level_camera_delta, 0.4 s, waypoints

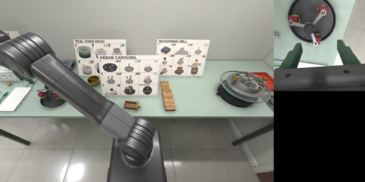R -610 480 505, 0 100 0, 26 0 -97, 70. Base. Head 0 50. Camera 1577, 0 77 64, 100 0 0

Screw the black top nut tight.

done
